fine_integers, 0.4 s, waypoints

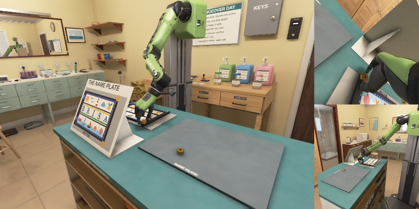R 334 -589 37, -26 -5 -96, 20 -98 0, 22, tips 15 21 124, 15 72 125, 6 44 74, -10 40 66. Base. Camera 1005 -930 367, -80 51 -32, 54 84 -3
33391,-58917,3667,30745,3073,-4145,2167,1479,2132,12409,1546,7238,12517,604,4360,7401,-994,4044,6575,0,0,0

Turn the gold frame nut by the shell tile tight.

33597,-58933,3559,29163,7931,-4715,2181,1465,2143,12409,1540,7147,12537,603,4364,7439,-993,4044,6584,2,-3,-9
